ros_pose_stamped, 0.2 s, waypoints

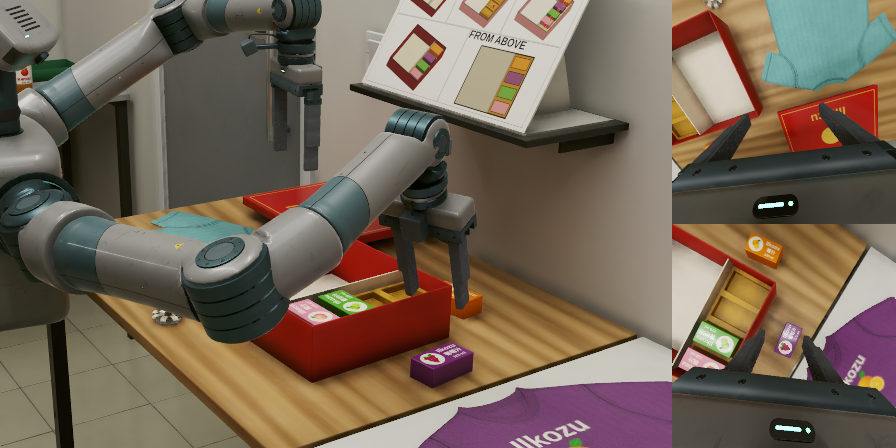R 575 -483 127, 27 17 -95, 52 -85 0, 70. L 557 -7 212, 0 0 -100, 0 100 0, 128. Base. Camera -155 -1658 714, 41 85 -33, 90 -43 2
right_pose: {position: {x: 0.5751, y: -0.4830, z: 0.1273}, orientation: {x: -0.950, y: -0.266, z: -0.155, w: 0.044}}
right_gripper: {position: 0.0701}
left_pose: {position: {x: 0.5574, y: -0.0071, z: 0.2118}, orientation: {x: 0.000, y: -1.000, z: -0.001, w: 0.001}}
left_gripper: {position: 0.1280}
base: {forward: 0.0000, left: 0.0000, turn_left: 0.000}

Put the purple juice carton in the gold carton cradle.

right_pose: {position: {x: 0.5823, y: -0.4930, z: 0.1200}, orientation: {x: -0.968, y: -0.209, z: -0.140, w: 0.026}}
left_pose: {position: {x: 0.5569, y: -0.0072, z: 0.2122}, orientation: {x: 0.000, y: -1.000, z: 0.000, w: 0.001}}
